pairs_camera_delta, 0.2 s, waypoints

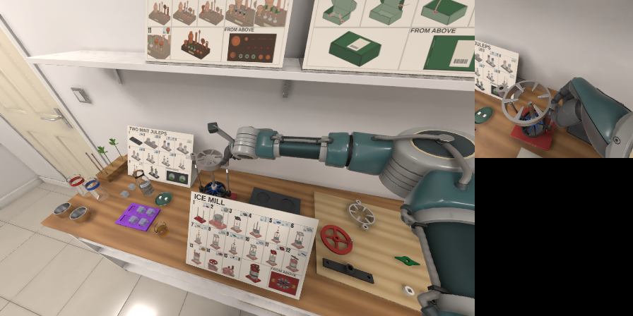R -51 10 615, -46 61 64, 23 -62 75, 0, tips 15 36 124, 16 57 125, 6 45 62, -10 43 56, -22 42 51. Base. Head 14 40. Camera 714, 0 -76 -65

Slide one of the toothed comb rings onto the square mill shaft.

position x=+1 y=+6 z=+4 rotation rx=+0.1 ry=+0.0 rz=+0.4 thumb thumb_x=+5 thumb_y=+32 thumb_z=-16 index index_x=+7 index_y=-31 index_z=-17 middle middle_x=+0 middle_y=+0 middle_z=+0 ring ring_x=+0 ring_y=+0 ring_z=+0 little little_x=+0 little_y=+0 little_z=+0 | base forward=+0 left=+0 turn_left=+0.0
